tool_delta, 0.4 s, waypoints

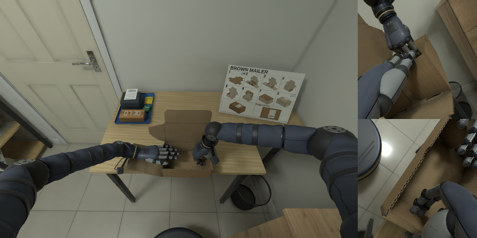R 135 665 331, 49 87 0, -87 49 5, 28, tips 15 22 124, 23 64 124, 7 66 124, -10 42 59, -22 41 54. L -82 702 334, 51 86 -7, -86 51 -8, 28, tips 52 -105 75, 27 -144 97, 5 -153 102, -18 -145 97, -40 -123 85. Base. Head 0 48. Camera 718, 0 74 67, 100 0 0

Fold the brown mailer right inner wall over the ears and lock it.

R500494506498480499472t503529492i498486496m499486495r500500499l500500499 L499508509498503498502t499501502i500501500m500500500r500500499l499504505 B500500500 E499501
